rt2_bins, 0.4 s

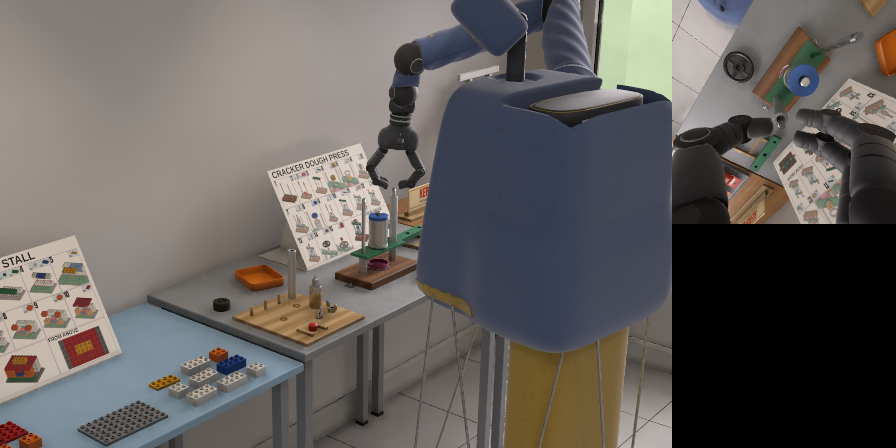R 656 -253 979, 5 7 -100, 73 68 9, 25, tips 0 -24 158, 15 23 160, -15 23 160. Base. Camera -1339 1729 1815, 71 -63 -32, -66 -75 0

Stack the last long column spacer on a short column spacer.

0 117 192 143 124 131 125 211 128 128 128 128 128 128 128 128 128 128 128 128
